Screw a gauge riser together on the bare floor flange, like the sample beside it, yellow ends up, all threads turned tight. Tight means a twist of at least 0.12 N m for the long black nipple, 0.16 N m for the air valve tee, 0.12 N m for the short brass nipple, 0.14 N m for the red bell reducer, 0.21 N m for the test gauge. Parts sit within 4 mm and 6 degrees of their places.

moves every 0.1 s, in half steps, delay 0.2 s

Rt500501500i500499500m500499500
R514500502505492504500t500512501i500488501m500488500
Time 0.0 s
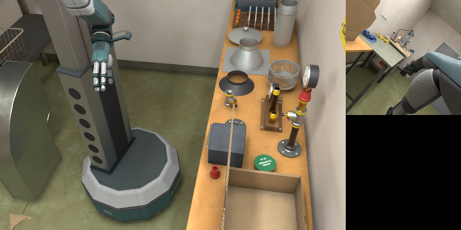C545 R437666456503588453496453412096t515488623i521606624m504606625e432570443

R536498504511480509500t500511501i500486501
R563498508510466516500t500514501i500487501m500488500
R587498515508452522500t500513500i500488500m500488500
R605496520505440525500t500512500i500489500m500488500
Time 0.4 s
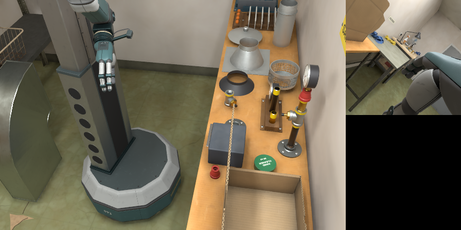C545 R440666456503590457504457410084t515497624i521595625m504597625e437567443

R617496525499434526500t500512500i500490500m500488500
R622498529495432525500t500501500i500501500m500499500
R625498531491434524500t501511499i500494499m500497499
R624498533488436521500t500503500i500496500m500495500
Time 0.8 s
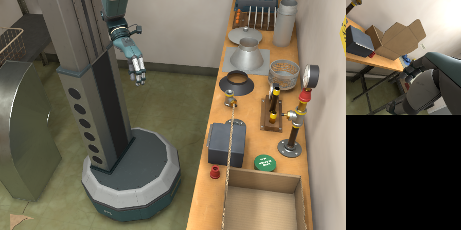C545 R465666461504592461554465423053t515513625i521580626m504582625e464560448

R624498533486438520500t500503500i500495500m500495500
R624498533485442518500i500499500m500499500
R624500533483446517500t501513498i500491499m500497499
R624500533482450516500t500501500i500499500m500499500
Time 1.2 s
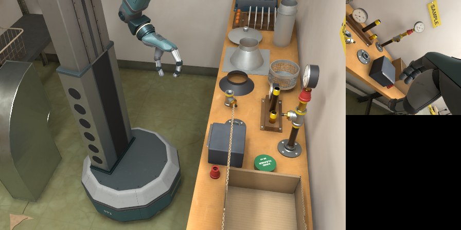C545 R488665467507589455585471456046t515517624i521577626m504578625e490551464

R624500533480452512500t500509499i500495499m500495500
R622500532478456510500t499494501i500504501m500500501
R621502533478458510500i500504500
R622502532478462510500
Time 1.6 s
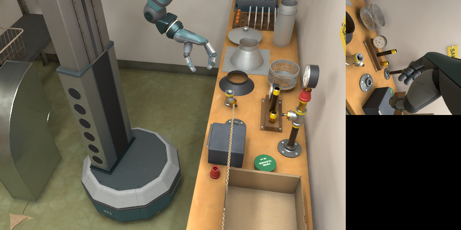C545 R518665474517582446598480500035t516524624i521572625m504575625e504542482

R621504530478464508500
R622506529476466506500
R622508526476468506500
R612512518481474505500
